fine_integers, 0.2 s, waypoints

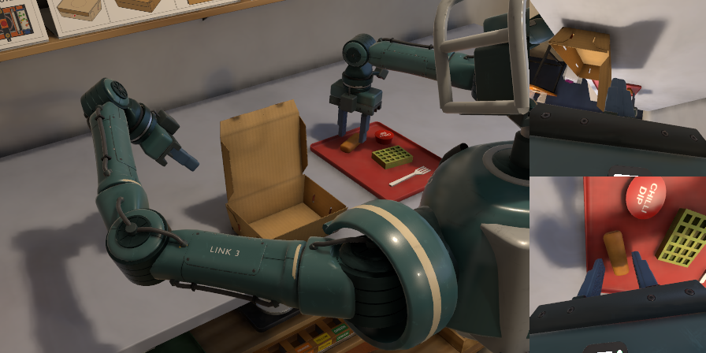R 618 -251 40, 0 0 -100, -94 -35 0, 44. L 551 211 156, -10 -66 -75, 99 -14 -1, 0. Base. Camera -361 672 789, 69 -47 -55, -56 -83 0
61822,-25126,4023,-25796,17904,19,4352,55133,21140,15570,19419,16862,-7521,0,0,0,0

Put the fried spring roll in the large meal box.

61804,-25079,2160,-25785,17900,4,4352,55148,21140,15575,19420,16857,-7515,0,-15,18,1
